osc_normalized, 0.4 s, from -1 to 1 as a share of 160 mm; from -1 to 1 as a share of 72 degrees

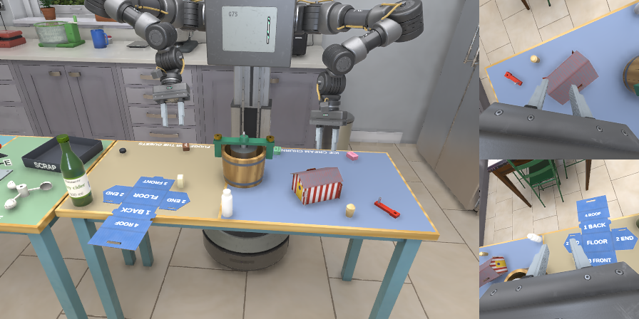R 574 -195 282, 60 15 -79, 9 -99 -12, 41. L 509 305 194, 36 3 -93, -49 -85 -21, 42. Base. Camera 1457 124 702, -85 -10 -52, -12 99 1

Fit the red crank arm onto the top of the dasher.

[0.299, -0.284, 0.094, -0.028, -0.203, 0.197, 0.25, 0.201, 0.541, -0.182, -0.053, -0.130, 0.307, 0.25, 0.000, 0.000, 0.000]
